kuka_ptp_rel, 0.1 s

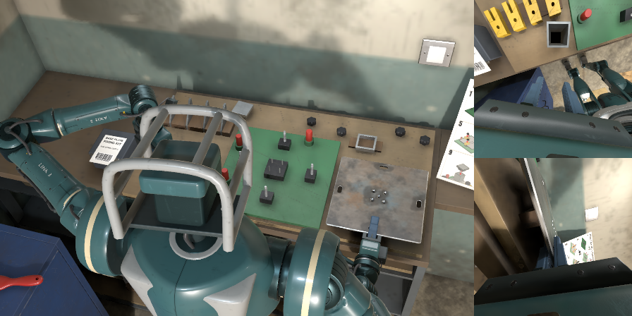R joints -26 46 -20 114 -87 -38 -148, 419 -307 43, 100 -1 0, 0 0 100, 6. L joints 121 65 -112 123 -76 89 25, 365 265 221, 0 0 -100, -51 -86 0, 38. Torso joints 487. Base. Camera -429 -300 1280, 60 26 -76, 30 -95 -9

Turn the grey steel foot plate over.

R: PTP_REL {A1 -0.22, A2 0.07, A3 0.06, A4 0.20, A5 0.00, A6 -0.09, A7 -0.05}
R: GRIP(0.3)
